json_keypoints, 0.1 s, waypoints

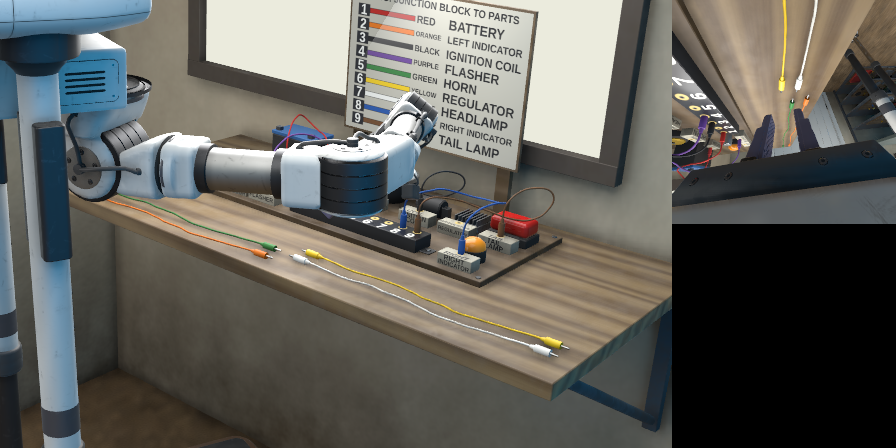R 676 87 102, -34 48 -81, -82 -58 0, 28. Base. Camera -218 -1372 727, 49 80 -36, 86 -51 5
{"arm": {"points": [716.2, 30.1, 199.8, 695.5, 101.2, 102.3, 656.3, 73.4, 102.2]}, "base": [0.0, 0.0, 0.000]}

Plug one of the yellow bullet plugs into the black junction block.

{"arm": {"points": [710.0, 30.4, 185.7, 691.0, 108.7, 93.6, 649.8, 83.6, 93.4]}, "base": [-0.3, 0.2, 0.000]}
